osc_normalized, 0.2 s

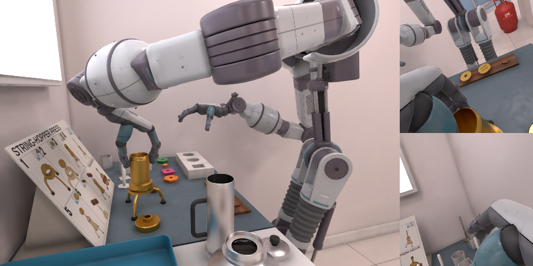R 472 -79 1030, 38 76 -52, 92 -25 30, 119, tips 21 -14 152, 30 130 154, 6 130 155. L 560 349 977, 0 0 -100, 73 68 0, 55, tips 22 -18 153, 30 -95 154, 5 -92 154. Base. Camera 261 1010 1192, 16 -97 -19, -99 -17 -1

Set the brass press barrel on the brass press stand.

[0.000, 0.000, 0.000, 0.000, 0.000, 0.000, -1.00, 0.000, 0.000, 0.000, 0.000, 0.000, 0.000, 0.000, 0.000, 0.000, -0.004, 0.001, 0.000, 0.004, 0.000, 0.383, 0.06, -0.001, 0.011, -0.001, 0.000, -0.015, 0.000, 0.000, -0.014, 0.001, 0.000, 0.000, 0.000]
